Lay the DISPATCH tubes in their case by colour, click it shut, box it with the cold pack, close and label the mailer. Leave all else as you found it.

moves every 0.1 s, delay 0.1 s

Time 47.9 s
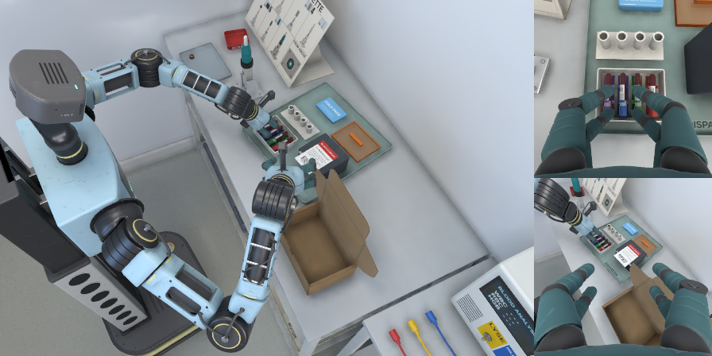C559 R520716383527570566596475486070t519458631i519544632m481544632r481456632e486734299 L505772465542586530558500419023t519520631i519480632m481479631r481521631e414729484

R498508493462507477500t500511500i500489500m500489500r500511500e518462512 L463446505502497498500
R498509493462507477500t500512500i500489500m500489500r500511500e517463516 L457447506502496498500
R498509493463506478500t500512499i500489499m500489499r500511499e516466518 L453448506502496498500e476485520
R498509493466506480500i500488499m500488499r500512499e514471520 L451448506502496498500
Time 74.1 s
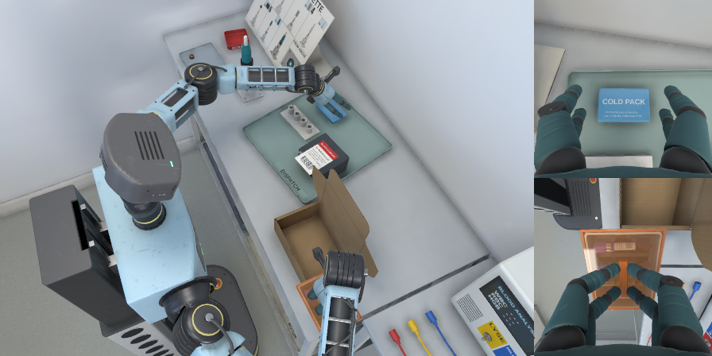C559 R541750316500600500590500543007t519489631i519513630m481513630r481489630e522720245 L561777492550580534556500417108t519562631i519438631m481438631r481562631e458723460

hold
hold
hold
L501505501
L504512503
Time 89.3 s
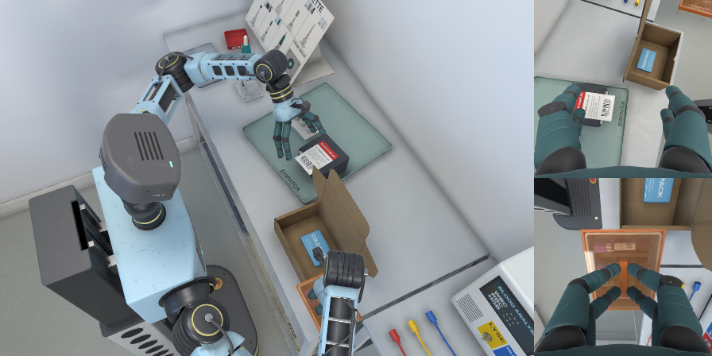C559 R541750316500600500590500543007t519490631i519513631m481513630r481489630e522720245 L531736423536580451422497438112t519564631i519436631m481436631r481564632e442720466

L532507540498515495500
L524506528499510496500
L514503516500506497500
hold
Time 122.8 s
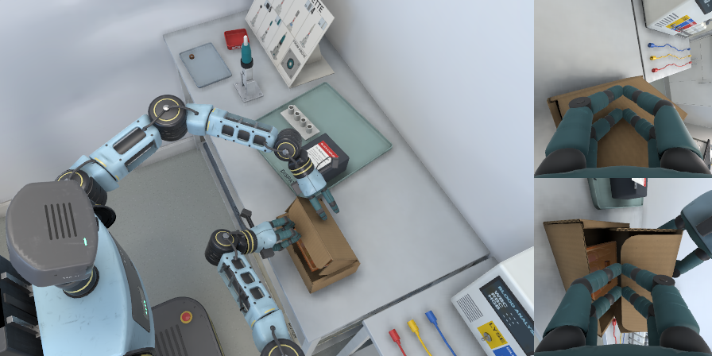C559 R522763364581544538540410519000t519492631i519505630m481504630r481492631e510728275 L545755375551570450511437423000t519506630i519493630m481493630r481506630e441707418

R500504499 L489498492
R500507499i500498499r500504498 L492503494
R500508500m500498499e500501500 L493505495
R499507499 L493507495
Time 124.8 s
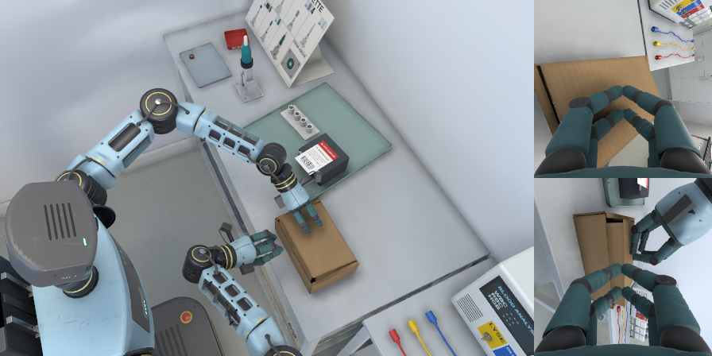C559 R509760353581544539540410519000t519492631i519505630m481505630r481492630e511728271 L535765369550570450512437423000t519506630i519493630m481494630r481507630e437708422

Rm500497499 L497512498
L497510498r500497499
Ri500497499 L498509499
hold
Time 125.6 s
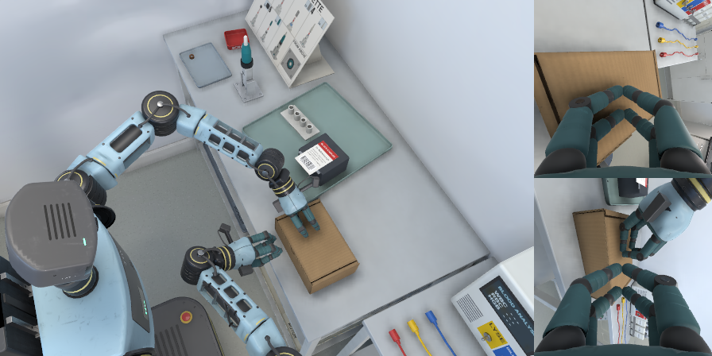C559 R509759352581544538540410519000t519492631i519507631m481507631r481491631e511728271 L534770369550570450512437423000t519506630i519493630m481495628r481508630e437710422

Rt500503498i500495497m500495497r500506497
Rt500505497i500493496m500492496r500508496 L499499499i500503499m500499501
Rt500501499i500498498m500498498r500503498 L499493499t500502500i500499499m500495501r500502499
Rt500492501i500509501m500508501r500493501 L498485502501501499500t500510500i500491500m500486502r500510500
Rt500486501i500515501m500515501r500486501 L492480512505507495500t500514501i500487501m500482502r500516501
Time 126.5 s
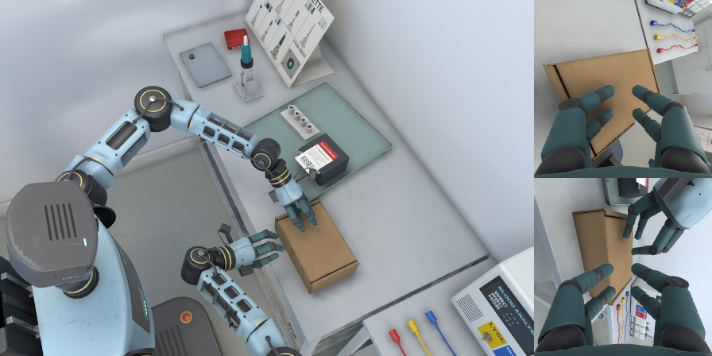C559 R509759352581544539540410519025t519479631i519520631m481520631r481480631e511727271 L529763376550570449495444417023t519520631i519481631m481478631r481522631e428710427

R512498514 L468494547517528484500t500499500r500499500e464509515
R523497526t500501500i500499500m500499500 L468495547517528483500r500498500e468505512
R532496537500500501500e498493515 L468495548517528483500m500501500e468505511
R540494546e496492520 L468495548517528483500m500501500
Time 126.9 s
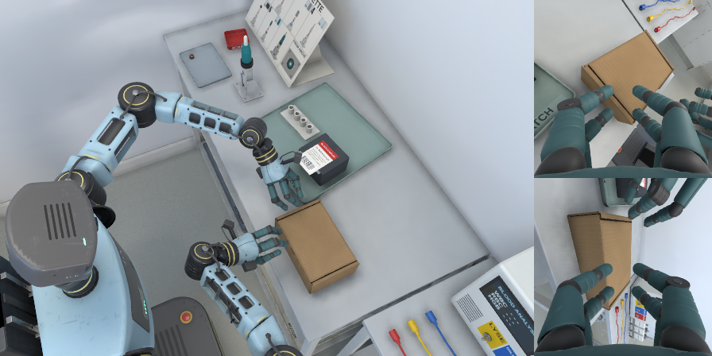C559 R513759358581544538540410519025t519479631i519520631m481520631r481479631e511727274 L520761391547571448461463415023t519520631i519480631m481479631r481521631e417712432

R544493551499500502500e494491525 L468495548517528484500m500501500r500499500
R547493554e491494529 L468495546517527484500i500501500m500501500
R548493554499499502500e489493532 L470495543516526485500m500502500r500499500
R547493553500499502500m500501500e486494535 L475496535514521488500
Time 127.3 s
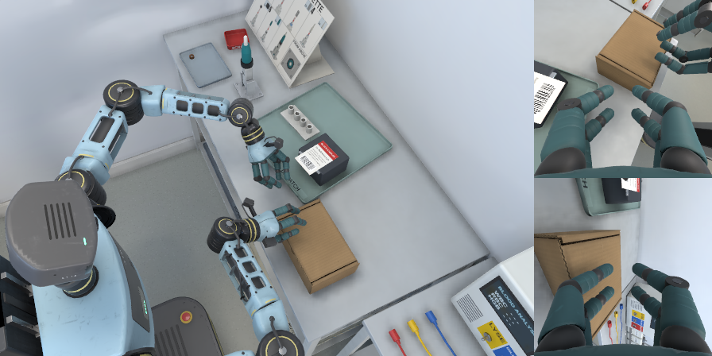C559 R527758374581546537542411520024t519480631i519520631m481520631r481479631e508724283 L510760406545572447433487427023t519519631i519480631m481480631r481520631e408713434

R543494549500499503500e484493535 L482496526510516491500m500501500
R535494540500499503500e484495531 L489498515506510495500
R526495529
R515496516500499502500
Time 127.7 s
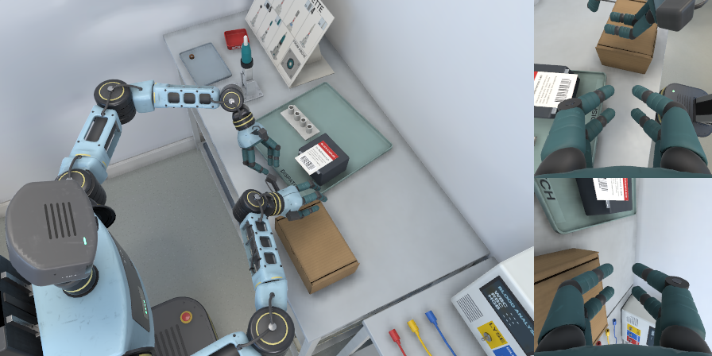C559 R540756389579549536545413521024t519480631i519520631m481520631r481479631e503722293 L504759415543573447421502439022t519519631i519481631m481481631r481519631e405713434

R507498507
hold
hold
L499499499
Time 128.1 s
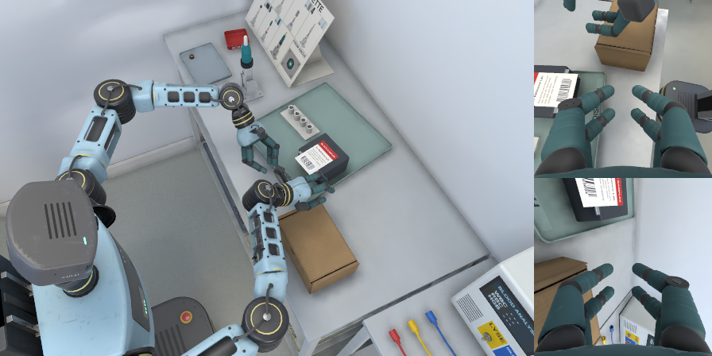C559 R543756392578550537546414521024t519480631i519520631m481520631r481479631e502722295 L504759415542573447420502439022t519519631i519481631m481481631r481519631e405713434

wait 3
L500499499
hold
hold
L500499498
hold
hold
B501501505
B503504519
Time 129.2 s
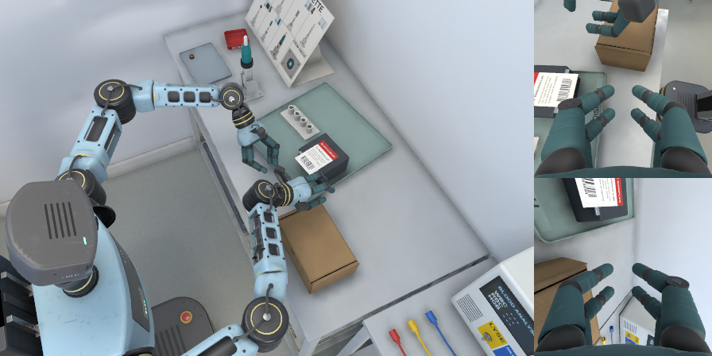C559 R543756392578550537546414521024t519480631i519520631m481520631r481479631e502722295 L504759415542573447421502439022t519519631i519481631m481481631r481519631e405713434

B506507537
B507509550
B508510553
B507508544
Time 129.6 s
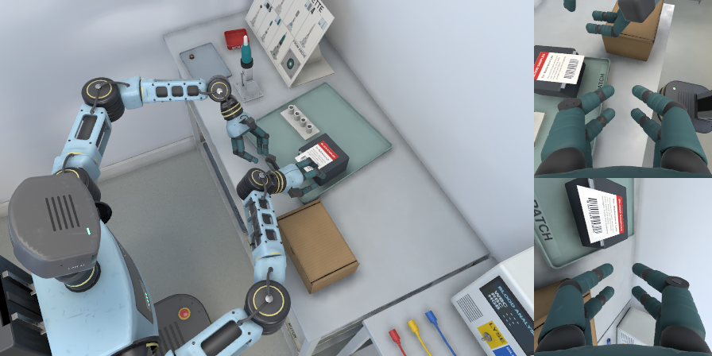C559 R534756410574550545543414526024t519480631i519520631m481520631r481479631e504722312 L493759429548574452428502431022t519519631i519481631m481481631r481519631e389713437

B504505526
L501498496501500500500
hold
hold
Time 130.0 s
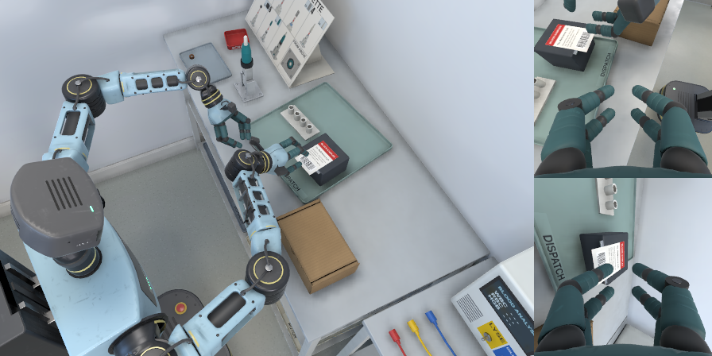C559 R527756421571550550541414529024t519480631i519520631m481520631r481479631e504722317 L485759437551573455432502427022t519519631i519481631m481481631r481519631e384713438

hold
hold
hold
hold
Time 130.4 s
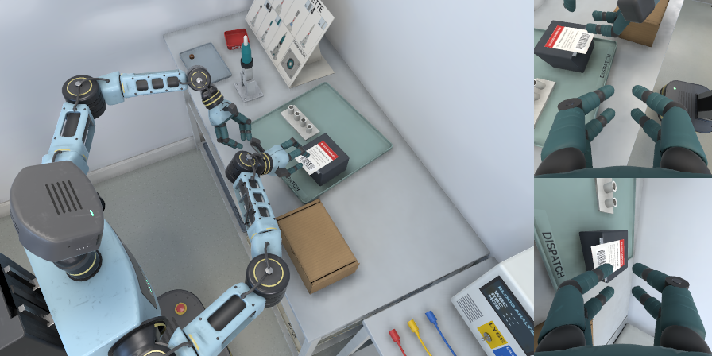C559 R527756420571550550541414529024t519480631i519520631m481520631r481479631e504722318 L485759437551574455432503427022t519519631i519481631m481481631r481519631e384713438

hold
hold
hold
R500500499
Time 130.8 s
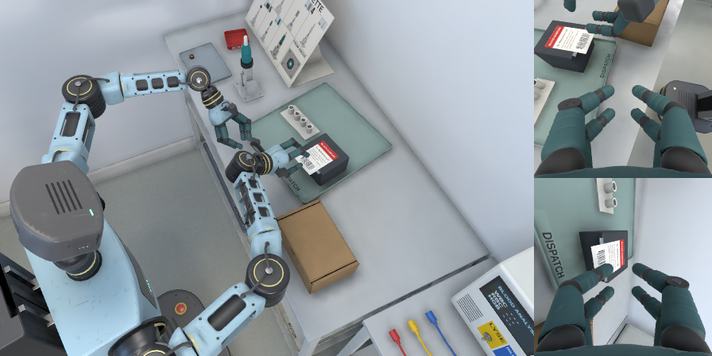C559 R527756420571550550541414529024t519480631i519520631m481520631r481479631e504722318 L485759437551574455432503427022t519519631i519481631m481481631r481519631e384713438

R500507498
R500515498
R500528498
R500536499
R500537499500500499500
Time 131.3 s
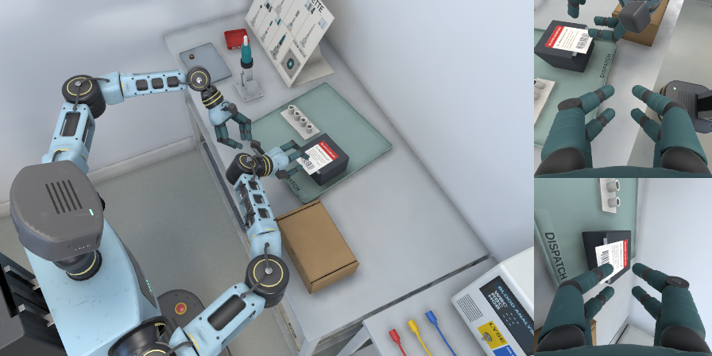C559 R527761420571550550541414529024t519480631i519520631m481520631r481479631e503726318 L485759437551574455432503427022t519519631i519481631m481481631r481519631e384713438

R499530499
R499519498
hold
hold
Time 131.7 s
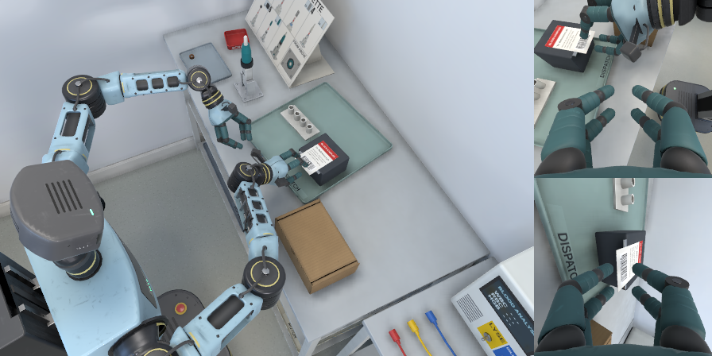C559 R527770420571550550541413529024t519480631i519520631m481520631r481479631e501730318 L485759437551574455432503427022t519519631i519481631m481481631r481519631e384713438

hold
hold
R506502503
R511505507
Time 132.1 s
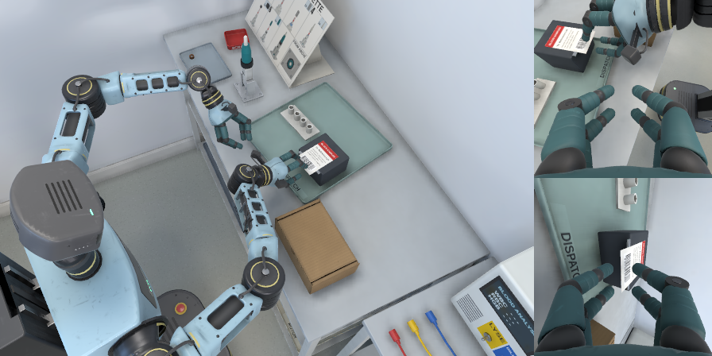C559 R528771420571550550541413529024t519480631i519520631m481520631r481479631e501730318 L485759437551574455432503427022t519519631i519481631m481481631r481519631e384713438

R515507510
R515507509
R510505506
hold
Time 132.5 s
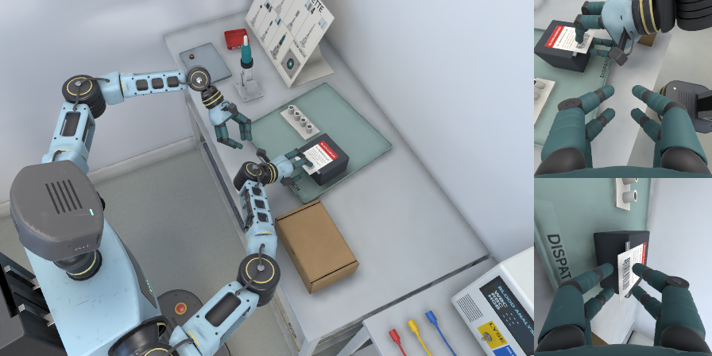C559 R532773424571550550541413529024t519480631i519520631m481520631r481479631e498731321 L485759437551574455432503427022t519519631i519481631m481481631r481519631e384713438

hold
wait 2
Rt500504500i500495500m500495500r500505500
hold
Rt500504500i500495500m500495500r500505500
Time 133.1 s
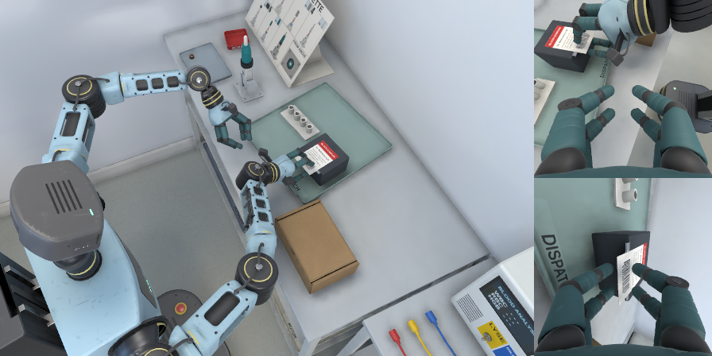C559 R533774424571550550541413529020t519482631i519518631m481518631r481481631e498731321 L485759437551574455432503427022t519519631i519481631m481481631r481519631e384713438

Rt500504500i500495500m500495500r500505500
Rt500504500i500495500m500495500r500505500
Rt500504500i500495500m500495500r500505500
Rt500504500i500495500m500495500r500505500
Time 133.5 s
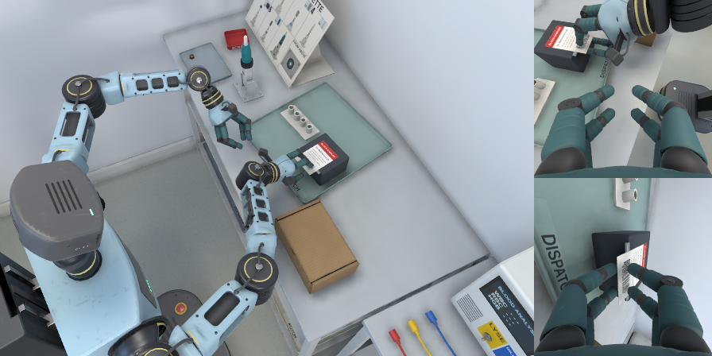C559 R533774424571550550541413529009t519487631i519512631m481513631r481487631e498731321 L485759437551574455432503427022t519519631i519481631m481481631r481519631e384713438

Rt500504500i500495500m500495500r500505500
Rt500504500i500495500m500495500r500505500
Rt500504500i500496500m500495500r500505500
Rt500505500i500500499m500500499r500500499
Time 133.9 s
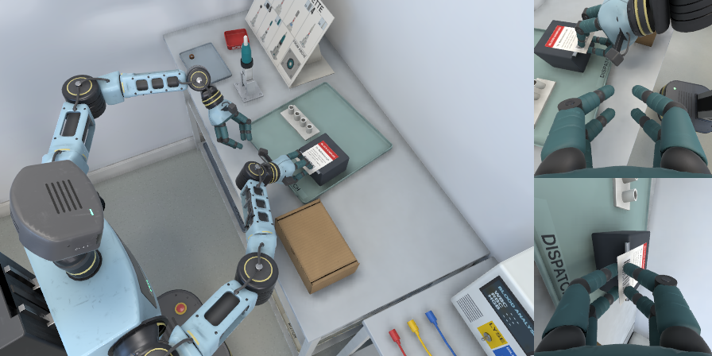C559 R533773424571550550541413529001t519491631i519508632m481508632r481492631e498731321 L485759437551574455432503427022t519519631i519481631m481481631r481519631e384713438

Rt500501500i500497499m500497499r500503499
Rt500503498i500491496m500491496r500508497
Rt500504497i500488495m500488495r500510496
Ri500490496m500490496
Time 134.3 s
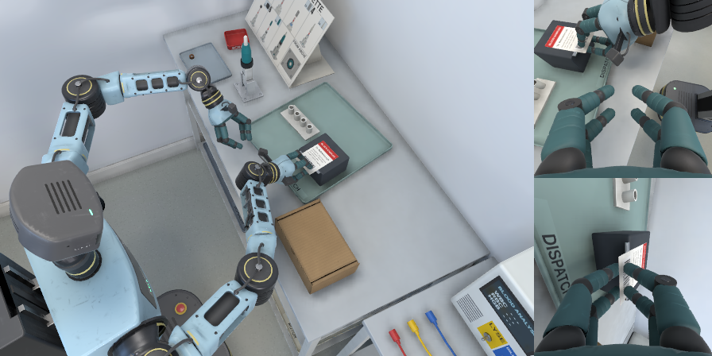C559 R533773424571550550541413529000t519492631i519507631m481507631r481493631e498731321 L485759437551574455432503427022t519519631i519481631m481481631r481519631e384713438

Rr500509496
hold
hold
hold
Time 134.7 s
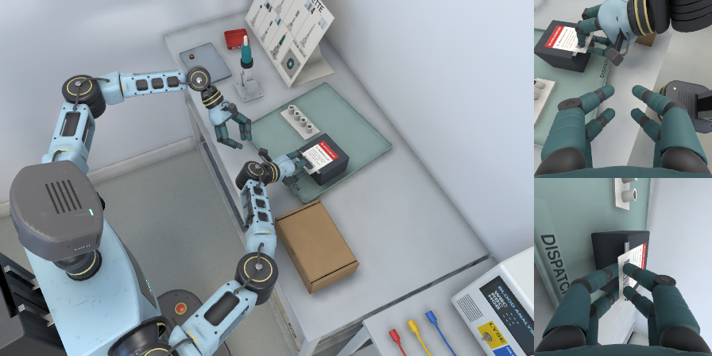C559 R533773424571550550541413528000t519492630i519507631m481507631r481493631e498731321 L485759437551574455432503427022t519519631i519481631m481481631r481519631e384713438

hold
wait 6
R500498498
R500493499e500493503
R500486499
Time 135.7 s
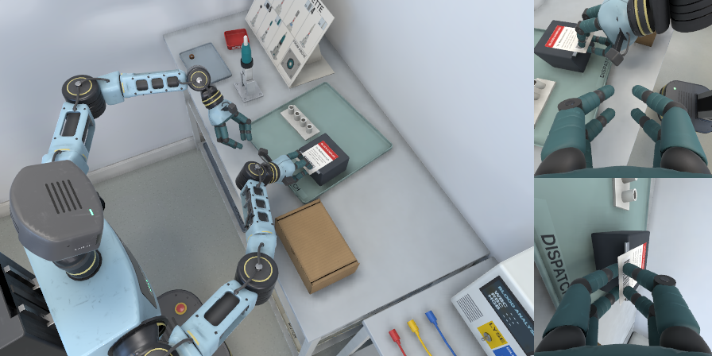C559 R533773424571550550541413528000t519492630i519507631m481507631r481493631e498731321 L485759437551574455432503427022t519519631i519481631m481481631r481519631e384713438

R500476499
R499468498
R499459498
R498454498
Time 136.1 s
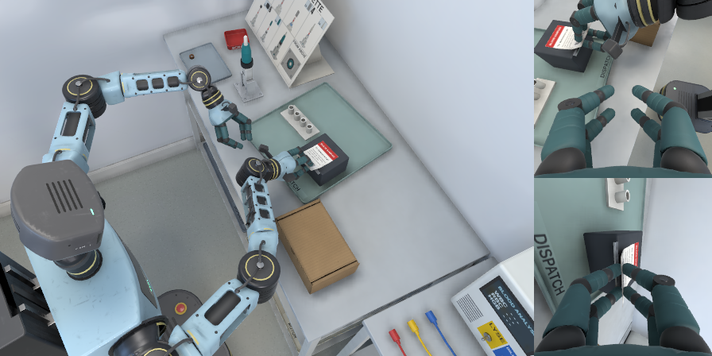C559 R533767424571550550541413529000t519493630i519506631m481506631r481494631e500726321 L485759437551574455432503427022t519519631i519481631m481481631r481519631e384713438

R500457498
R500465499
R500478499
R500488499500500500500
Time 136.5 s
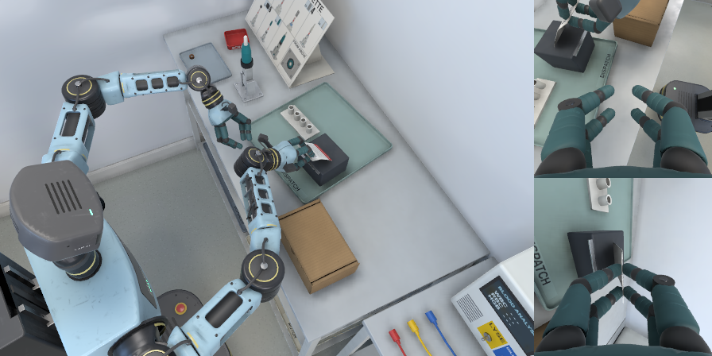C559 R533754424571550550541413529000t519493630i519506631m481506631r481494631e501722320 L485759437551574455432503427022t519519631i519481631m481481631r481519631e384713438

hold
hold
R499499498
hold
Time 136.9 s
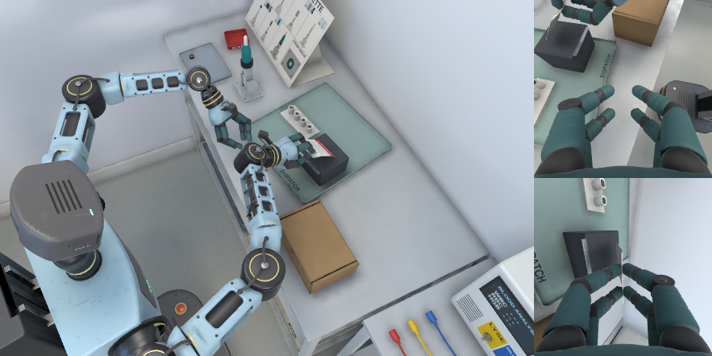C559 R533752424571550550541413529000t519493630i519506631m481506631r481494631e501721320 L485759437551574455432503427022t519519631i519481631m481481631r481519631e384713438

hold
R501499491500496500500
R503499482500490500500e524498473
R506499467500482500500e540498450
